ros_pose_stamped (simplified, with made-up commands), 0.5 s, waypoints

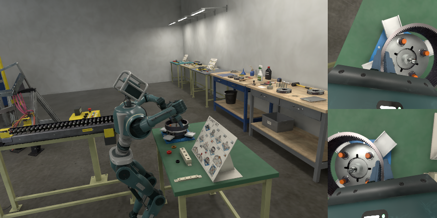R 440 -37 132, 43 4 -90, 9 -100 0, 9. L 422 161 132, 44 3 -90, 8 -100 1, 9. Base. Camera -203 -1638 819, 28 91 -29, 94 -32 -8
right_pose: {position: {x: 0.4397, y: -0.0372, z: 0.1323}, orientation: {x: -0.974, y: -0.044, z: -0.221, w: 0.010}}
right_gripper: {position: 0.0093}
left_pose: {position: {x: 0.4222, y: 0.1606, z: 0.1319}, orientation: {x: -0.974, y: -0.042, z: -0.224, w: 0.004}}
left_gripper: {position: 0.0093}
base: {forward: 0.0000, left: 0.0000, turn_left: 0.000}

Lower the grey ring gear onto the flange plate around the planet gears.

right_pose: {position: {x: 0.4382, y: -0.0375, z: 0.1158}, orientation: {x: -0.973, y: -0.043, z: -0.227, w: 0.011}}
right_gripper: {position: 0.0005}
left_pose: {position: {x: 0.4193, y: 0.1612, z: 0.1159}, orientation: {x: -0.974, y: -0.041, z: -0.223, w: 0.003}}
left_gripper: {position: 0.0003}
base: {forward: 0.0001, left: -0.0001, turn_left: 0.000}
